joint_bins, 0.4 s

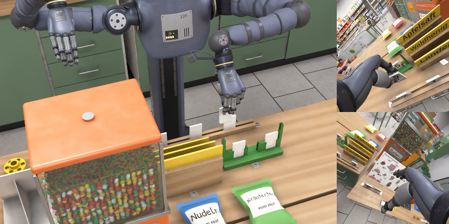R joints 23 100 29 113 104 -99 28, 355 -407 1268, 0 0 -100, 100 0 0, 96, tips 15 -12 123, 21 106 124, 4 106 125, -13 107 122, -28 104 102. L joints 103 27 -94 110 63 -85 87, 541 43 1058, 4 0 -100, -100 -4 -4, 1, tips 15 -38 125, 24 -53 126, 7 -55 125, -10 -41 58, -22 -40 54. Torso joints 686. Base. Camera 1567 -397 2041, -73 17 -67, 27 96 -4

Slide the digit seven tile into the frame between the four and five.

128 128 128 128 128 128 128 255 128 128 128 128 128 128 128 128 128 128 128 128 128 128 128 128 143 130 91 135 150 80 0 128 128 128 128 128 128 128 128 128 128 127 127 128 127 126 128 128 128 128
